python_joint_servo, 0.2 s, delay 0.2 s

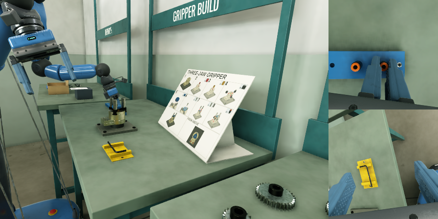R joints 26 -6 140 0 -110 -135, 392 -367 239, 38 -18 -91, -88 -36 -30, 94. L joints -7 -6 102 -9 -76 -156, 477 201 34, 36 11 -93, 29 -96 0, 13. Torso joints 805. Base. Camera 640 -897 305, 8 97 -24, 100 -7 3
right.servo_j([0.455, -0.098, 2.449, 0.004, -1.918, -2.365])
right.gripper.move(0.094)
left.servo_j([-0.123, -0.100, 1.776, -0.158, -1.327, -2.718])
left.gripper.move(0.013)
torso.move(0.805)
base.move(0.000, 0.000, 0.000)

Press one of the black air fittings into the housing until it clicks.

right.servo_j([0.456, -0.099, 2.450, 0.005, -1.918, -2.366])
left.servo_j([-0.143, -0.096, 1.862, -0.162, -1.419, -2.714])
left.gripper.move(0.000)
